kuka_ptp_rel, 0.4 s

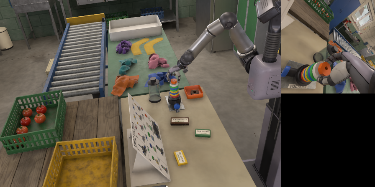R joints 155 -1 -16 118 -59 -3 73, 493 -275 175, -1 -1 -100, 88 -47 0, 45, tips 12 10 104, 20 68 105, 5 68 106, -8 34 55. Torso joints 771. Base. Camera 750 1170 1093, -2 -83 -56, -99 10 -10

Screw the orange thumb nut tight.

PTP_REL {A1 6.82, A2 37.35, A3 11.79, A4 -3.92, A5 -7.28, A6 -17.22, A7 -39.81}
GRIP(45.2)
